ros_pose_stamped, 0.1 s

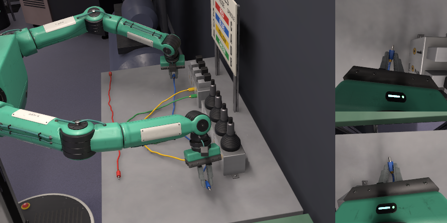R 783 -475 71, 5 -33 -94, -99 -15 0, 15. L 783 268 72, 4 34 -94, 99 -14 -1, 15. Base. Camera 599 -1456 1035, 7 83 -56, 99 -13 -8
right_pose: {position: {x: 0.7831, y: -0.4753, z: 0.0712}, orientation: {x: 0.748, y: -0.641, z: 0.128, w: 0.113}}
right_gripper: {position: 0.0145}
left_pose: {position: {x: 0.7830, y: 0.2675, z: 0.0719}, orientation: {x: -0.744, y: -0.645, z: -0.129, w: 0.117}}
left_gripper: {position: 0.0145}
base: {forward: 0.0000, left: 0.0000, turn_left: 0.000}

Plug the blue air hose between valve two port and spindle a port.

right_pose: {position: {x: 0.7850, y: -0.4554, z: 0.0806}, orientation: {x: 0.768, y: -0.618, z: 0.131, w: 0.109}}
right_gripper: {position: 0.0000}
left_pose: {position: {x: 0.7846, y: 0.2651, z: 0.0819}, orientation: {x: -0.766, y: -0.619, z: -0.131, w: 0.109}}
left_gripper: {position: 0.0005}
base: {forward: 0.0003, left: 0.0000, turn_left: 0.000}
